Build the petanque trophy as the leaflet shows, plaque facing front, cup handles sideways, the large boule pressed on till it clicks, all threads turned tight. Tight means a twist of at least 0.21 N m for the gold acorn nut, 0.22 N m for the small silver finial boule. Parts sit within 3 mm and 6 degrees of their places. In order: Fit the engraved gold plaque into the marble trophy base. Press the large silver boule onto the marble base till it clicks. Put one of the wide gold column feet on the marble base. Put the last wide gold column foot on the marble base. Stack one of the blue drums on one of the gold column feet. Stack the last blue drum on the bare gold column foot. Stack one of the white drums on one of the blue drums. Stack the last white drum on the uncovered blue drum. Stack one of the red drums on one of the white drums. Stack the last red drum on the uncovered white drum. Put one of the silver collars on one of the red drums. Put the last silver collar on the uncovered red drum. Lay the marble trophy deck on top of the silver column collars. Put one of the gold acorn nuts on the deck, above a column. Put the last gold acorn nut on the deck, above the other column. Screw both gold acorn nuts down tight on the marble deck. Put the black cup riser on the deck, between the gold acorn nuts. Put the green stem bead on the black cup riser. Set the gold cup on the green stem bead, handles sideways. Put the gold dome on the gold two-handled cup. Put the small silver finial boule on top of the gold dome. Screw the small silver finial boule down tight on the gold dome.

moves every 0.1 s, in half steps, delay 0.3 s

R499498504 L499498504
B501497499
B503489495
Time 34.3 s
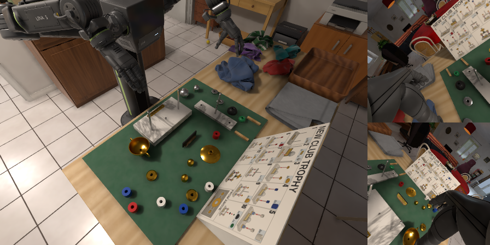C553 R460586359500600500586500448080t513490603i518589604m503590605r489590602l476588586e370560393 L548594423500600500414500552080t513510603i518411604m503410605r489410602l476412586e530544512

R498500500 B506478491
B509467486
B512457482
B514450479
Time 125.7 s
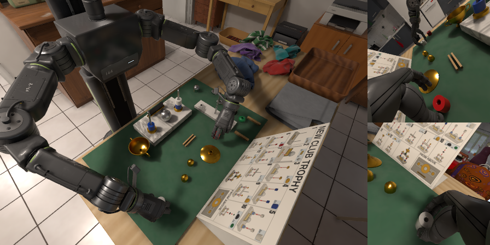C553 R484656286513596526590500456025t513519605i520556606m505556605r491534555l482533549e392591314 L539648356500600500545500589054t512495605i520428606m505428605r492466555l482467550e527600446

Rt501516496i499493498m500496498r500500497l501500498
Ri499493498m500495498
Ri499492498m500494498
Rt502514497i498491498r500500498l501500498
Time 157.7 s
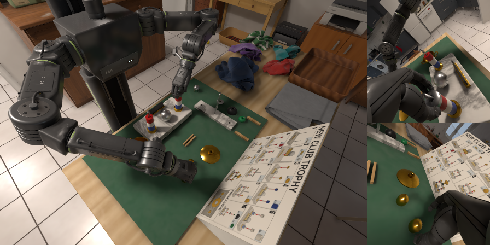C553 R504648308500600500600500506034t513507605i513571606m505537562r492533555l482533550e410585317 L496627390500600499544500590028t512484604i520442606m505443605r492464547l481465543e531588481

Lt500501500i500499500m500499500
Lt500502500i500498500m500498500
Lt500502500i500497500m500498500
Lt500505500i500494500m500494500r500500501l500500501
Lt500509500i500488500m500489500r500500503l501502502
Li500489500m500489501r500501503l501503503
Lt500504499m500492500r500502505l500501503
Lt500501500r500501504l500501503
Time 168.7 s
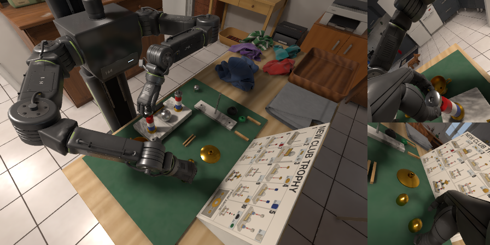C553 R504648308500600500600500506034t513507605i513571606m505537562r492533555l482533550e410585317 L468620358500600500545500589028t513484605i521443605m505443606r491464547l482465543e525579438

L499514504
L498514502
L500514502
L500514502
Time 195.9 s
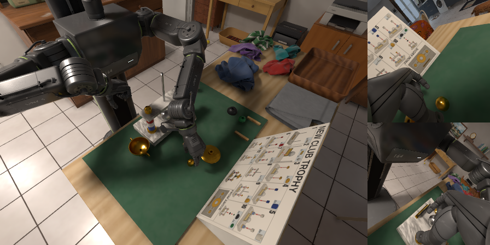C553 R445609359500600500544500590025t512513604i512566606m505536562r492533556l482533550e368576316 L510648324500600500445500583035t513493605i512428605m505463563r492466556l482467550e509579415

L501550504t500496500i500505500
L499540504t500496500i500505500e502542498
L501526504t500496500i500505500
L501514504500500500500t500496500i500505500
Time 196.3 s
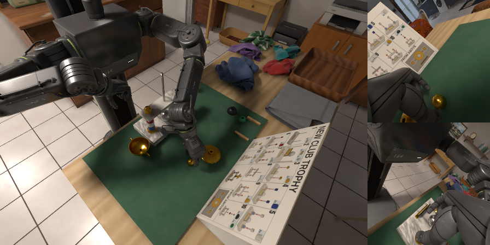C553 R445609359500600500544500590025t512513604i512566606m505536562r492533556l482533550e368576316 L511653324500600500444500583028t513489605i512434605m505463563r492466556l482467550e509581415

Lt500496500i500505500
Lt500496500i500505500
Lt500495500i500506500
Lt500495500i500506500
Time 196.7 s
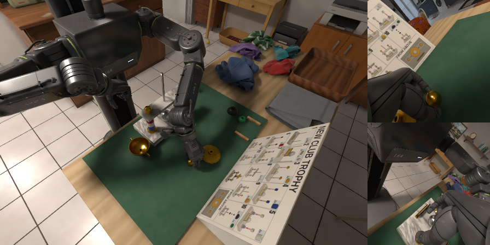C553 R445609359500600500544500590025t512513604i512566606m505536562r492533556l482533550e368575316 L511657324500600500445500583020t513484605i513440605m505463563r492466556l482467550e509586414

Lt500498500i500502500
Lt500496499i501505499m500500499r500500499l500500499
Lt501491498i502510497m500500497r500500498l500500498
Lt501487497i502513496r500500497
Lm500500497l501500498
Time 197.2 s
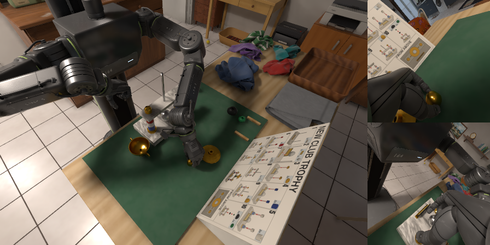C553 R445609359500600500544500590025t512513604i512566606m505536562r492533556l482533550e368575316 L511657324500600500445500583014t513481605i512444606m505463563r492466556l482467550e509587414

L501494504t501487497i502513496m500500497r500500498l501500498
L499470506500496500500r500500498
L500442512500492500500m500500497r500500498l500500498
L497408525500486500500
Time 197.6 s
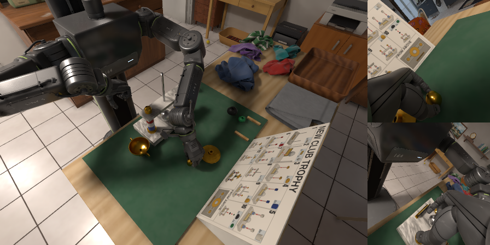C553 R445609359500600500544500590025t512513604i512566606m505536562r492533556l482533550e368575316 L511657324500600500445500583012t513480605i513446605m505463560r492466553l482467548e509587414

L496386541500482500500i501513496m500500498r500500498l500500498
L492372560500478500500m500500498r500500498e523412545
L490370574500476500500e522406555
L486374587500476502500m500500498r500499498l500499499e521406564
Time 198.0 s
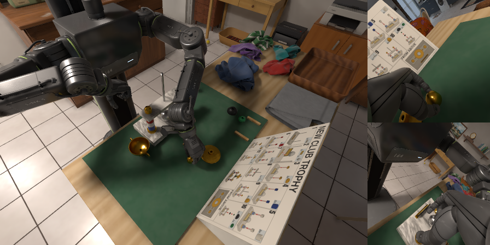C553 R445609359500600500544500590025t512513604i512566606m505536562r492533556l482533550e368575316 L511651325500600500442500581012t513479604i514446605m506463556r492466551l482467546e511582416

R500498502 L484382597502476502500
L481392610502476502500
L479404620502476502500e504402582
L476418629502474500500m500499499r499499499l500499499e488388587
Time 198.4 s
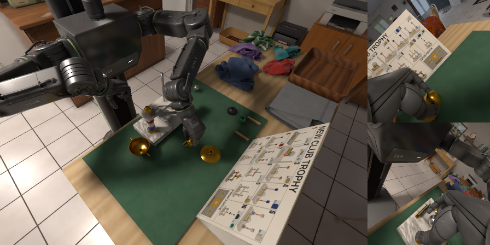C553 R445609359500600500544500590025t512513604i512566606m505536562r492533556l482533550e368576316 L509631335500600499433501574012t513479604i513446605m506463554r492466549l482467544e514568424

L473434637502474500500e475382591
L470454644504474501500e473398593
L469472648504474501500e477420594
L467496648504476501500e472432587
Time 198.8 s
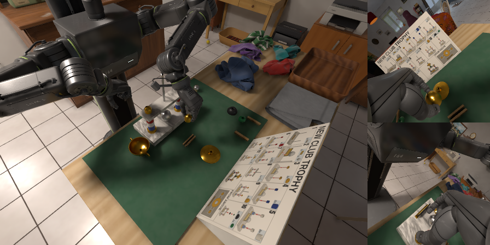C553 R445609359500600500544500590025t512513604i512566606m505536562r492533556l482533550e368576316 L506616352500600499424501565012t513479604i513446605m506463553r492465548l482466544e516554437

L468514642504476501500e476448574
L471528619502478502500e485466553
L477532592502482502500
L484526559
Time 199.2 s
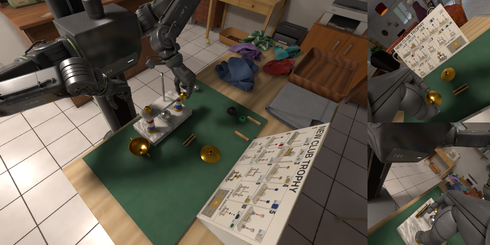C553 R445609359500600500544500590025t512513604i512566606m505536562r492533556l482533550e368576316 L501610373500600499416501554013t513479604i513446605m506462552r491465547l482465543e512539451

hold
hold
hold
L499500504
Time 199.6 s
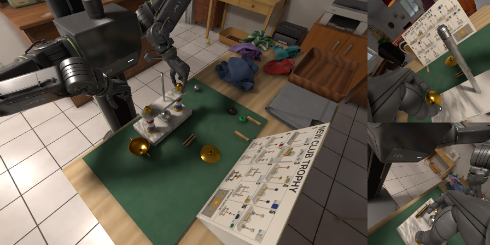C553 R445609359500600500544500590025t512513604i512566606m505536562r492533556l482533550e368576316 L497615389500600499411500546013t513479604i513446605m506462552r491465547l482465543e510535458

hold
hold
hold
L498502502
L499506504
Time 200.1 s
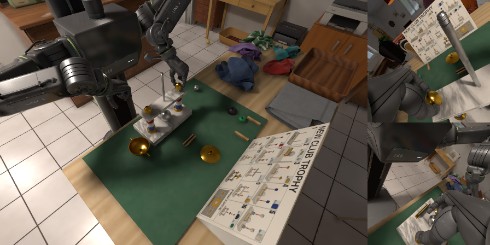C553 R445609359500600500544500590025t512513604i512566606m505536562r492533556l482533550e368576316 L497615390500600500411500545013t513479604i513446605m506462552r491465547l482465543e510535459

L499510504
L499510504
L498512502
L500512502
L500510502
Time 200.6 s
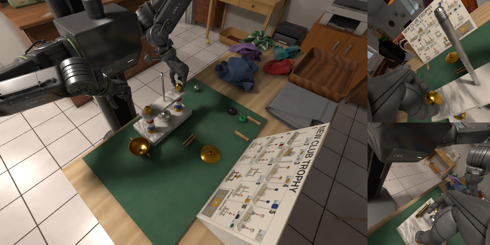C553 R445609359500600500544500590025t512513604i512566606m505536562r492533556l482533550e368576316 L497617391500600500411500545013t513479604i513446605m506462552r491465547l482465543e511536458

hold
hold
hold
R517498504500492500500 Lt501490498i502510498r500499500
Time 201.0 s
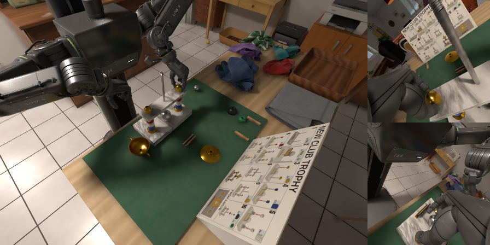C553 R445609359500600500544500590025t512513604i512566606m505536562r492533556l482533550e368576316 L497618391500600500411500545013t513479604i513446605m506462552r491465547l482465543e511536457

R537498503500484500500 Lt500497499i500503499r500499500
R563498503500474500500 Lt500501500i500499500r500501500
R581498501500466500500 L498496502t500502500r500501500
R589500501500460498500 L498476502t500502500i500499500
R589502501500460498500e618482503 L498450502500498500500t500503500i500498500e485480524
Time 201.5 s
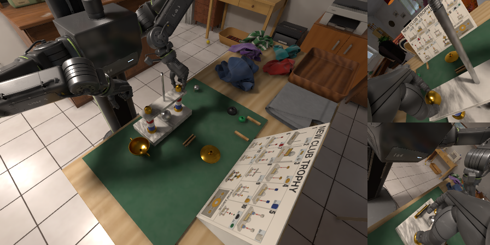C553 R447609359499600500541500591025t512513604i512566606m505536562r492533556l482533550e371575315 L497618391500600500411500545013t513479604i513445606m506462552r491464547l482465543e511537457

R577502501500466498500e600476510 L498434502500490500500t500506500i500494500m500500502r500500501l500501501e467464527
R563502501498474498500e581478513 L496432503500482500500t500507500i500491500m500501505r500502502l500500502e452452519
R538500501498482498500e552486509 L494458503500480500500t500504500i500493500r500501505l500501503e457462498
R520500499 L494488501500480498500m500500505l501502503e471476482
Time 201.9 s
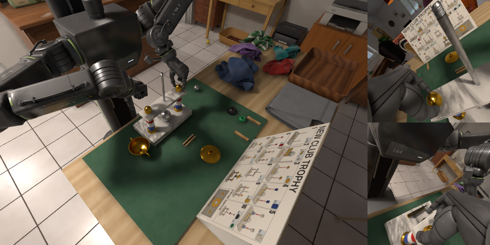C553 R460609359499600501523500597025t512513604i512566606m505536562r492533556l482533550e388574314 L497616391500600500411500545017t512482604i512442606m506462552r491465547l482465543e511536458

L496506501m500500505r500500503l501501504e485490478
Lr500500502e494498485
L498504502500496500500m500501503r500500502l500500503
L498500502
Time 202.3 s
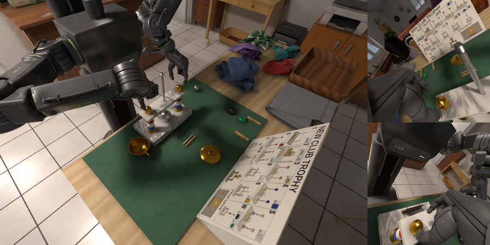C553 R468609359499600500511500599025t512513604i512566606m505536562r492533556l482533550e398571316 L496608391500600500407500536026t512488604i512434606m506463558r491466552l482466546e504529460

R499498504 Lr500500502
hold
hold
hold
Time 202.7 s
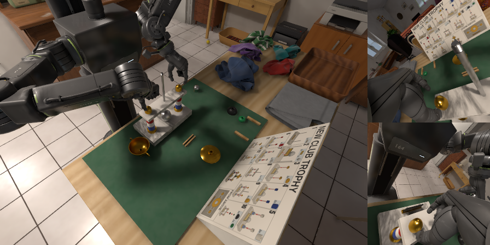C553 R468610359500600500510500599025t512513604i512566606m505536562r492533556l482533550e398571316 L496610391500600500406500533026t512488604i512434606m506464562r492466554l482467550e503529458

hold
L498500500
hold
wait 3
R498500502
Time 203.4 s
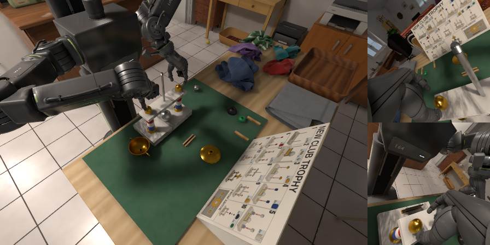C553 R468610359500600500511500599025t512513604i512566606m505536562r492533556l482533550e398571316 L496610390500600500405500533026t512488604i512434606m506464562r492466555l482467550e503529458

hold
Re500494500 L500500502e503492492
Re502488498 Le504486485
R500500502e502482498 Le507480479
Re502480498 L498502502e508476475
Re501476496 Le508472471
Re501474496 Le509468466
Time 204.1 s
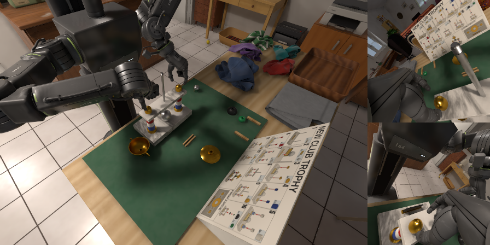C553 R468610359500600500510500599025t512513604i512566606m505536562r492533556l482533550e398570316 L496610390500600500405500533026t512488604i512434606m506464562r492466555l482467550e504528457

Re501470496 Le511468462
R498500502e501468496 Le510466460
Re501468496 Le512468458
Re504468497 Le512468458
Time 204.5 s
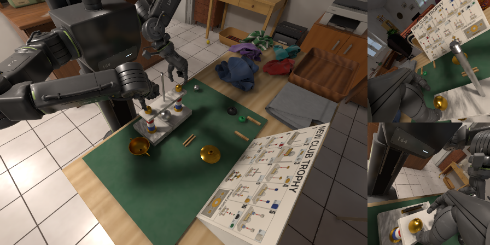C553 R469610359500600500511500599025t512513604i512566606m505536562r492533556l482533550e398567316 L496610390500600500405500533026t512488604i512434606m506464562r492466555l482467550e505524453

Re504468497 Le512470458
Re504468497 Le510474460
Re504470499 Le511476462
R498498502e504472499 L499498504e509480466
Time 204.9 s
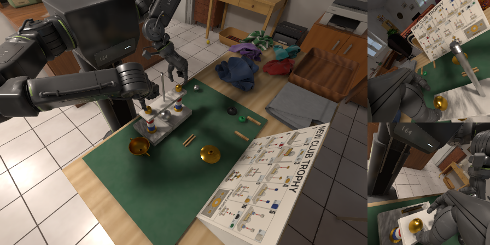C553 R468610359500600500511500599025t512513604i512566606m505536562r492533556l482533550e399562315 L496610390500600500405500533026t512488604i512434606m506464562r492466555l482467550e506518447

Re504474499 L499498504500500500500e510482470
Re504478499 Le508486475
Re504482499 L500496502e505488479
R498496502 Le504492485
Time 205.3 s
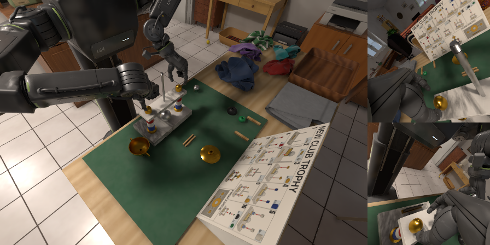C553 R468610359500600500511500599025t512513604i512566606m505536562r492533556l482533550e399557315 L496610390500600500405500533026t512488604i512434606m506464562r492466555l482467550e508514441

hold
R500496502 L498498502
hold
hold
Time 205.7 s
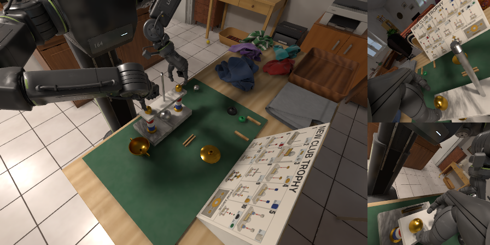C553 R468610359500600500510500599025t512513604i512566606m505536562r492533556l482533550e399554315 L496610390500600500406500533026t512488604i512434606m506464562r492466555l482467550e509512437

hold
R498518502t500502500i500498500 L498516502t500497500i500503500
R496536503t501505499i501494499 L499534504t501495499i501505499e518536481
R496548503t500502500i500498500 L501548504t500498500i500502500e521548475
R498548500 L501548504
R498534500500494500500 L500534502500494500500i500499500
